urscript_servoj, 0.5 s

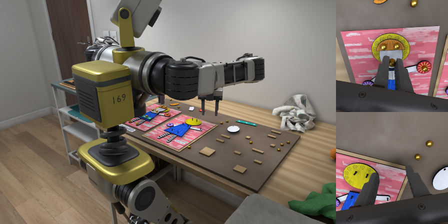R joints 87 11 -102 79 89 -78 35, 467 -8 70, -1 0 -100, 55 -84 0, 50. L joints 94 59 -111 109 86 -72 39, 412 273 72, 0 0 -100, -18 -98 0, 12. Torso joints 391. Base. Camera -427 -668 555, 63 67 -40, 72 -70 -3
servoj([1.5099, 0.1966, -1.7742, 1.3783, 1.5567, -1.3529, 0.6106]) # right
rq_move(140) # right
servoj([1.6364, 1.0339, -1.9383, 1.8953, 1.4966, -1.2651, 0.6815]) # left
rq_move(227) # left
set_torso([0.391])
set_base([0.000, 0.000, 0.0000])

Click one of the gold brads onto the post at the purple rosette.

servoj([1.5059, 0.2869, -1.7708, 1.1556, 1.6041, -1.3445, -0.3986]) # right
rq_move(182) # right
servoj([1.6065, 0.8540, -1.9256, 2.1291, 1.4127, -1.2812, 1.1076]) # left
rq_move(255) # left
set_base([0.000, 0.000, 0.0003])
